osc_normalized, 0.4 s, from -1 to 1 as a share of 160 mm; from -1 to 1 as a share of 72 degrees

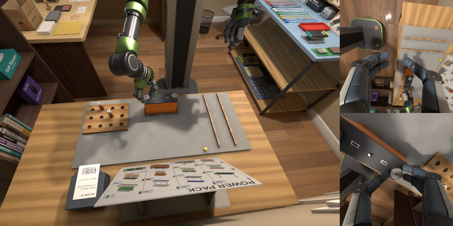R 575 -282 124, 2 0 -100, 65 -76 1, 26, tips 0 -22 145, 12 21 146, -12 21 146. L 455 103 306, 0 -1 -100, 100 0 0, 30, tips 0 24 145, 12 -23 146, -12 -23 147. Base. Camera 1040 -245 688, -54 9 -84, 11 99 3

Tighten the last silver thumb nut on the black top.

[0.000, -0.008, -0.001, -0.002, -0.001, 0.717, 0.58, 0.000, 0.000, 0.000, 0.000, 0.000, 0.000, 0.000, 0.000, 0.000, 0.000, 0.000, 0.000, 0.000, 0.000, 0.000, 0.53, 0.000, 0.000, 0.000, 0.000, 0.000, 0.000, 0.000, 0.000, 0.000, 0.000, 0.000, 0.000]
